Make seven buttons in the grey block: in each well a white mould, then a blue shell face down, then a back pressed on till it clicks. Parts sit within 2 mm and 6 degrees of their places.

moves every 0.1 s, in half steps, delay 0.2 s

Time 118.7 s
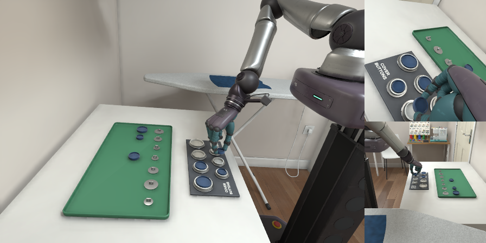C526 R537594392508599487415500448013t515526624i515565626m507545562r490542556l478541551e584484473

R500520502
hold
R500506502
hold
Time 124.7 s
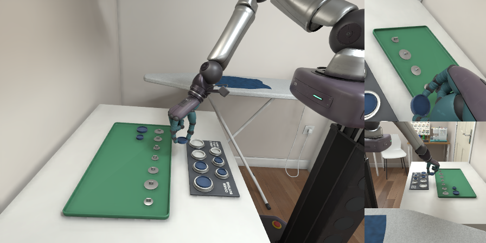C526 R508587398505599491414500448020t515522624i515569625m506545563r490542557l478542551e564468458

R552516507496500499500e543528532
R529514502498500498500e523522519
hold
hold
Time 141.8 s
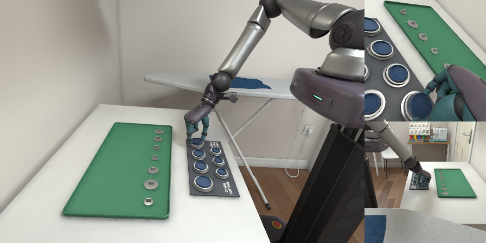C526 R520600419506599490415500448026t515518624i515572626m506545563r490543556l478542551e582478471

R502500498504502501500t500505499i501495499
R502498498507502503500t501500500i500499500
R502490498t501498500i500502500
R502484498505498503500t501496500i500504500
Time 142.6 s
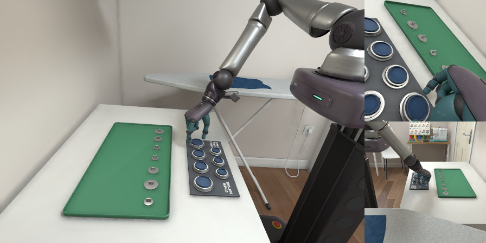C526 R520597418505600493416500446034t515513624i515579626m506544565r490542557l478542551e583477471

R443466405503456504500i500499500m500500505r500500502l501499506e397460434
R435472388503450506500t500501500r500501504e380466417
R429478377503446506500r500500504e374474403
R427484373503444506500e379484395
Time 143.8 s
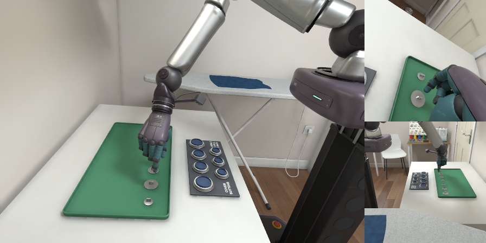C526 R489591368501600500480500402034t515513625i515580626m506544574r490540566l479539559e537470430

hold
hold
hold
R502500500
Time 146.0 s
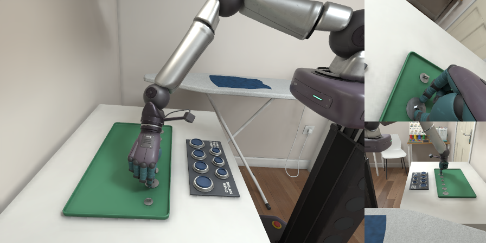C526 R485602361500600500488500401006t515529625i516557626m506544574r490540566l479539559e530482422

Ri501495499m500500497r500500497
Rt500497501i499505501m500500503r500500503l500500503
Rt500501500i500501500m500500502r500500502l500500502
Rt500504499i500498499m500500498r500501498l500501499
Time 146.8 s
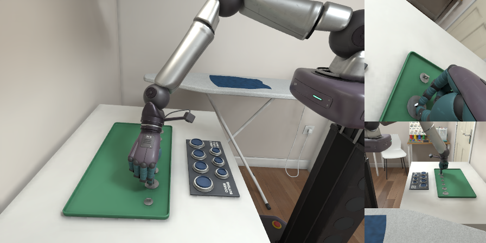C526 R485602361500600500488500401000t515536623i517552624m507544570r490541562l479539556e530482422

Rm500500497l500500498
Ri501495498m500500497r499501497l500501498
Rt501506498i501494498m500500497l500501498
Rt501507498m500500497
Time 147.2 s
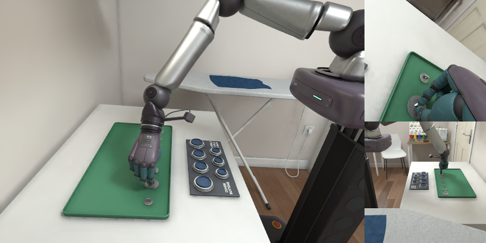C526 R485602361500600500488500401000t515536623i517551625m507544567r491540560l479539554e530482422

Rm500501498r500501498l500501499
hold
hold
R502486502
R504472501
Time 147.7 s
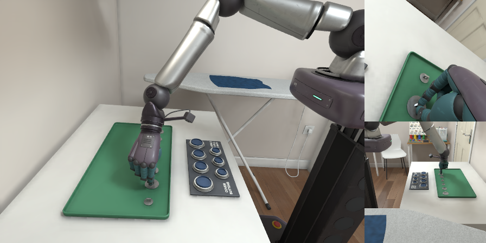C526 R485602361500600500488500401000t515536623i517551625m507545563r490542556l478541552e530482422

R514456502500504500500
R533448501500510500500
R557444504500516500500
R584446506500520500500
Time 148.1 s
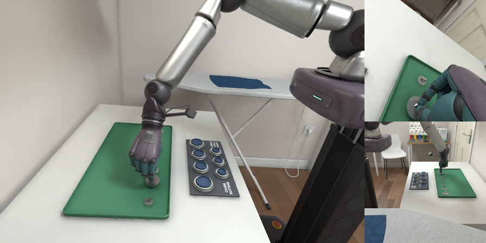C526 R486596361500600500486500401000t515536623i517551625m507545563r490542556l478541552e531477424

R602452507500522500500
R612460508500524500500
R617472509500524500500
R614482507500522500500
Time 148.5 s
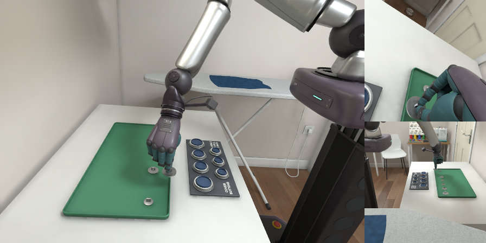C526 R501589362500600500474500403000t515536623i517551625m507545563r490542556l478541552e539466431

R602494507500520500500
R584502506500516500500
R557512504
R535514501
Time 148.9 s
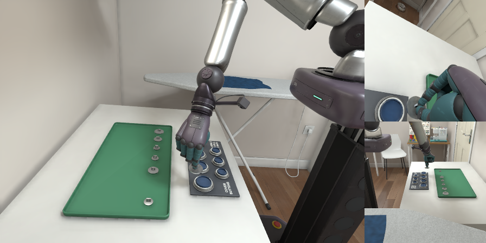C526 R516587363500600500464500407000t515536623i517551625m507545563r490542556l478541552e544464438

R516512500
hold
hold
hold
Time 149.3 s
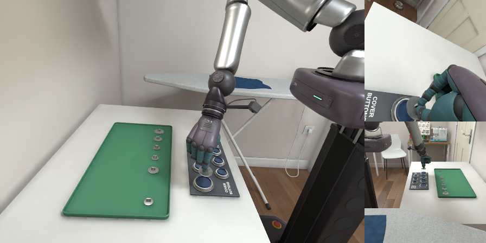C526 R522589363500600500461500408000t515536623i517551625m507545563r490542556l478541552e546467442

R502500502
hold
R502512502
R500534502
R500548502
R500548502
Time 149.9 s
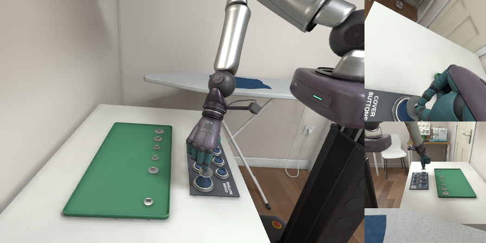C526 R522590364500600500461500408000t515536623i517551625m507545563r490542556l478541552e546468442

R500538502
R502528502
R502522502
R502524500
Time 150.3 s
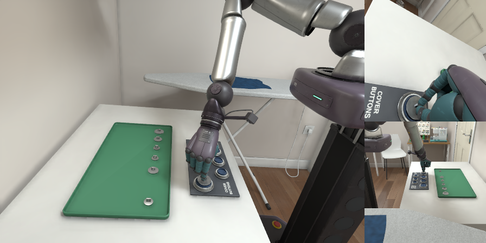C526 R522597364500600500461500408000t515536623i517551625m507545563r490542556l478541552e544476444

R502524500
hold
hold
hold
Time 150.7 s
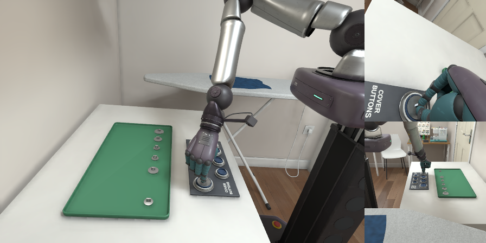C526 R522599364500600500461500408000t515536623i517550624m507545563r490542556l478541552e543479444

hold
R502522502
R502524502
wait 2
R502518502t501505499i501496499r500501499l500501499
R502510502t500502500i500499500r500501500l500501500
R502504502t500499500i500501500r500499500l500500501
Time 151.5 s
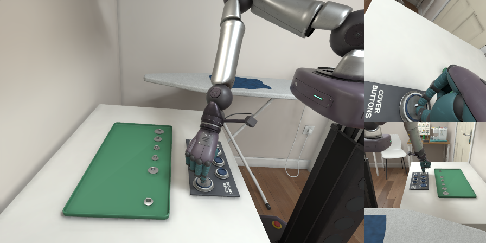C526 R522599364500600500461500408000t515536623i517550624m507545563r490542556l478541552e543479444

R502496502t500497500i499504500r500499500l500499501
R502484502t500494500i499506500
R500470502t500491501i498513501m500498503r500500503l500500502
R495458497498498500500t500494501i498512501m500497505r500499504l501498505
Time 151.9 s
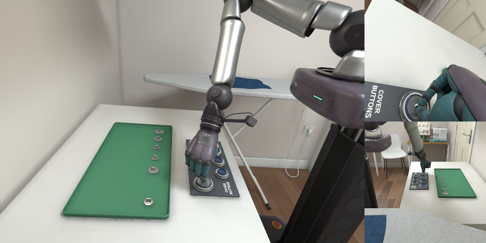C526 R522599364500600500461500408000t515535623i517551624m507545563r490542556l478541552e543478444

R485454492500496500500t500499501i499508501m500499507r500499508l501499504
R461458480500492500500
R434462465500488500500m500500504l500500502
R406470451500482500500m500500502r500500502e458464409
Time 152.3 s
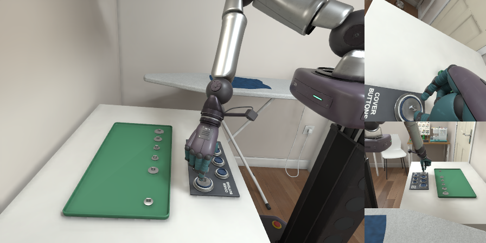C526 R521594363500600500462500408010t515527624i515564625m507542568r490540561l478540556e544473443

R389480444500480500500m500500502r500500502l500500502e450476396
R380494439500480500500m500500502e445500391
R380504439498480500500l501500501e449520398
R397518447500482502500m499501502l501500501e453538414
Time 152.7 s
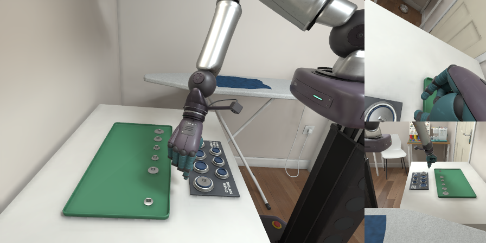C526 R507589357500600500470500405009t515529625i515564626m507543571r490540565l478540558e538466430

R417526458500486502500e462546435
R448530473500490502500l500499501e471544458
R472526486
R489518494
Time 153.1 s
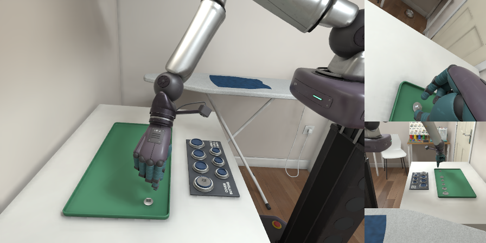C526 R489591348500600500480500402009t515529625i515564626m506543574r490540566l479540559e530470415

hold
hold
hold
hold
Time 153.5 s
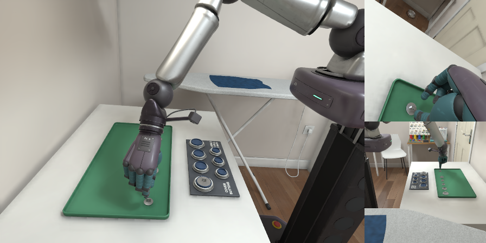C526 R485594346500600500482500402009t515529625i515564626m506544574r490540566l479539560e528474412

R500518502t500506500i500495500
R500534500
R500542500i500494500
R500536500t500505500i501494500
R502524502t500505500i501494500
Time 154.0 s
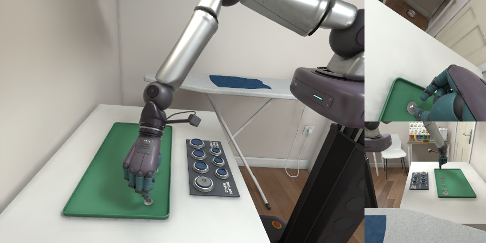C526 R485597346500600500482500402004t515533625i515561626m506544574r490540566l479539560e527477412

Rt500505500i501494500
Rt500505500i501494500
Rt500503499i500496499
Rt501507497i501492497m500500498r500500498l500501498
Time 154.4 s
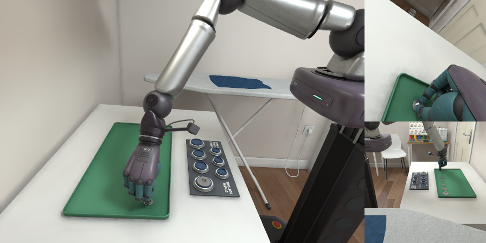C526 R485602346500600500482500402000t515538625i516555626m506544574r490540566l479539560e526481412

Rt501509496i501491496m501500497r500500497l501500497
Rt501511496i501494497l501501497
Rt502511497i501496498m500500497r500500497l501501497
Ri501496498m500500497r500500497
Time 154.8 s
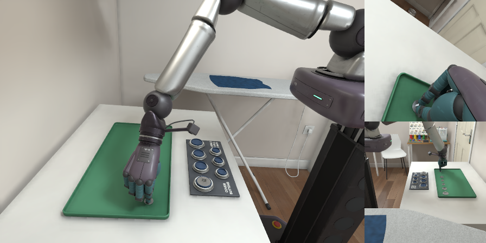C526 R485602346500600500482500402000t515537625i517551625m506544572r490540565l479539558e526481412

hold
R500492500m500500497r500500497l500500498
R500480500
R511464506500502500500i500496498m500500497r500500497l500500498
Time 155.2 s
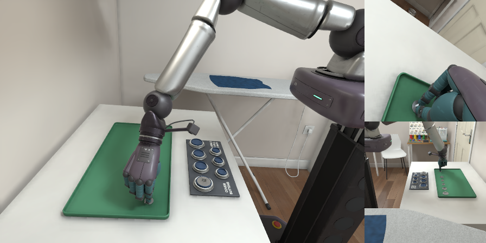C526 R485602346500600500482500402000t515537625i517551625m506544569r490540561l479540555e526481412

R529452516500506500500
R557446532500512500500m500500497r500501498l500501498
R586448550500518500500
R610454563500520500500
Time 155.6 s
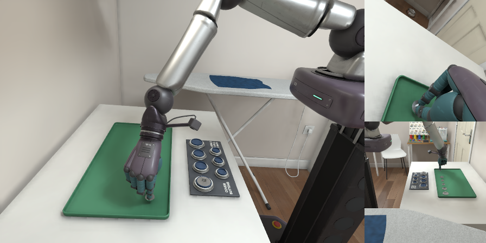C526 R486598347500600500481500402000t515537625i517551625m506544566r491540558l479540553e528477413

R622462571500522500500i501497498m500501498r499501499l500501499
R628468572498522498500
R628474574500522498500
R630480574500522498500t502511496i501497498r500501499
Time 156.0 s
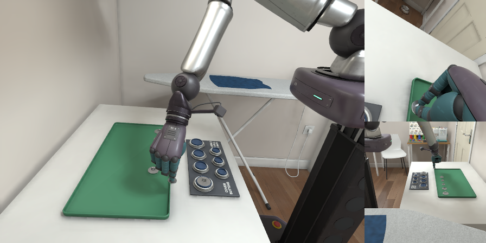C526 R502590356499600500471500404000t515537625i517551625m506544564r490541557l478541551e536467427

R628486572500520500500
R619494565500520500500
R601504556500516500500
R577510541500512500500
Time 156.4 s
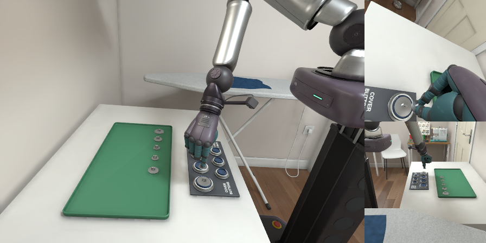C526 R523586368500600500459500409000t515537625i517551625m506545562r490542556l478542551e550465445

R550516527e543532546
R528514514
hold
hold
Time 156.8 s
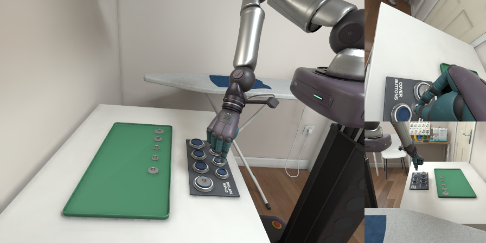C526 R537588375500600500452500412000t515537625i517551625m506545562r490542556l478542551e561470458

hold
R502500500
hold
R502504500
R502524502
R500544502
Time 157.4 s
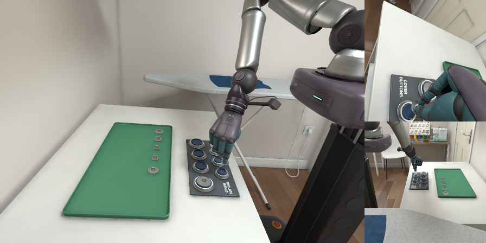C526 R538589376500600500452500412000t515537625i517551625m506545562r490542556l478542551e562472459

R500550502
R502544500
R502532502
R502524500
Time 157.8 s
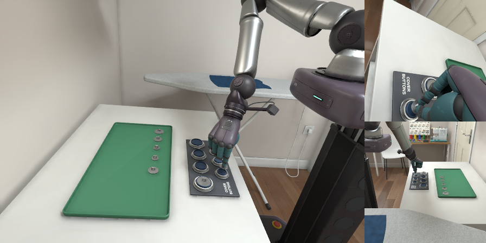C526 R538594376500600500452500412000t515537625i517551625m506545562r490542556l478542551e561478461

R500522500
R502522500
R502520500
Rt501510497i501494497r500501500
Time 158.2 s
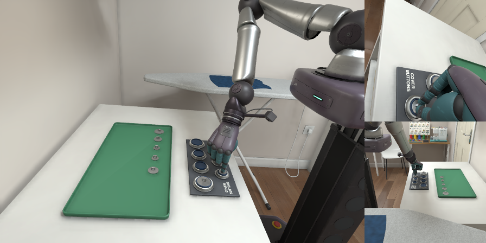C526 R538599376500600500452500412000t515537624i518551625m506545562r490542556l478542551e561483461

hold
R500520502
hold
R500520502
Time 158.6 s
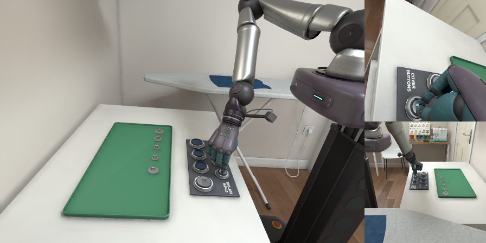C526 R538599376500600500452500412000t515537624i518551625m506545562r490543556l478542551e560483461

R500518502t501507498i500496498
R500514502t500501500i500499500
R500508502t500498500i500502501
R500502502t500496500i500504501
R500492502t500493500i499508501m500500501r500499501l500500501
R500480502t500486500i497519500m500499506r500498503l500498504
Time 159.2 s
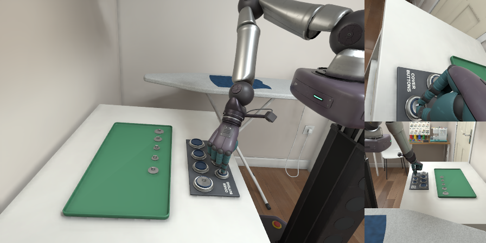C526 R538599376500600500452500412000t515536624i518551626m506545562r490543556l478542551e560483461

R498466500t500485500i497520498m500500507r500497504l500499503
R490458499500498500500t501494500i497519496m500500506r500499506l501498505
R474458500500492500500t500504500i499503499m500498504r500499504l500500503
R447460500500488500500i500496501m500499504l500500503
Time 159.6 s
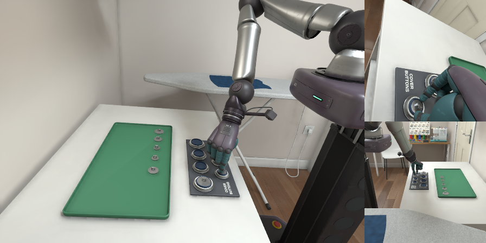C526 R538596376500600500452500412014t515525624i516564626m506544567r490541559l478541554e561480461

R419466502500482500500i501492501m500499504r500500502l500500502
R389472500500478500500m500500502r500500502
R371480501500476500500i500497500m500501502r500500502
R361488500500474500500r500500502l500500501e436478423
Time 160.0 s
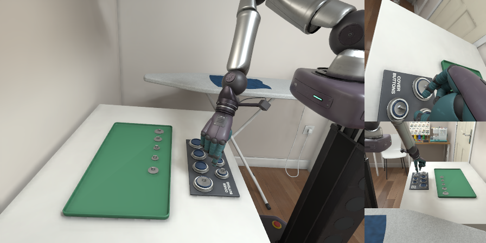C526 R531590377500600500457500410011t515528624i515567625m506543572r490540563l478540557e558470455

R357496501500474500500e434500425
R359506501500474502500e433520429
R366516500500474502500l501499501
R387522501500478502500
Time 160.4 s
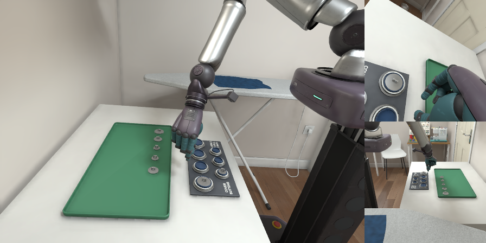C526 R509588377500600500470500405010t515529624i515564625m507544574r490540565l478540559e548465443

R413528501500482500500
R444526502
R470524500
hold
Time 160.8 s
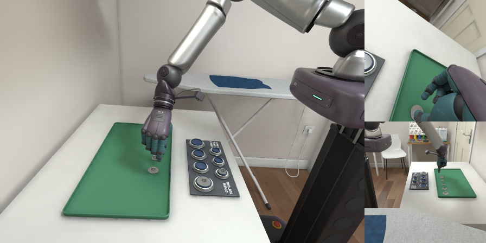C526 R489591377500600500483500401010t515529624i515564625m507544574r490540566l479539560e538472434

R496508501
hold
hold
hold
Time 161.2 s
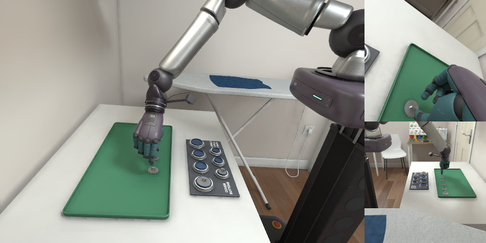C526 R485594377501600500485500401010t515529624i515564625m507544574r490540566l479539560e536476432

R502516500t500502500i500498500
R500534498t500504500i500495500
R500542498t500504500
R500538498t500504500i501495500
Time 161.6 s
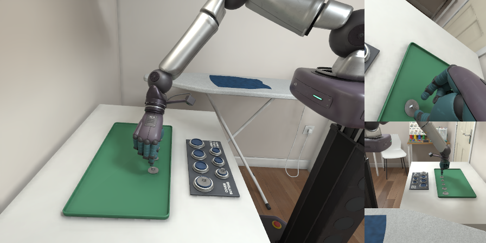C526 R485597377500600500485500401008t515531624i515563625m507544574r490540566l479539560e535478432

R502524500t500504500i501495500
Rt500504500i501495500
Rt500504500i500495500
Rt500504500i500495500
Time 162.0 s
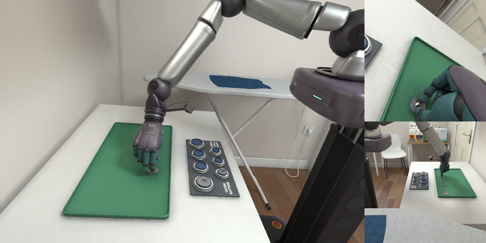C526 R484602377500600500485500401001t515535624i516557626m507544574r490540566l479539560e534482432

Rt500504500i501495500
Rt500501499i500498499
Rt500505498i501494497m500500499r500500499l500500499
Rt501508497i501491496m500500497r500500497l500500497
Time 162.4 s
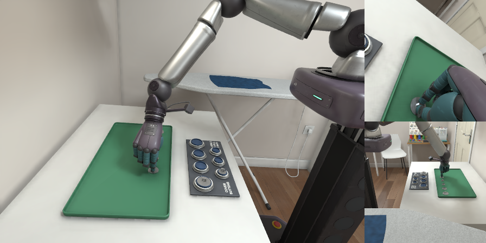C526 R484602377500600500485500401000t515538625i516554626m506544574r490540566l479539560e534482432

Rt501510497i501494498l501500497
Ri501496498m500500497r500500497
R502492500t501510497m500500497r500500497l501501497
R502478500m500500497
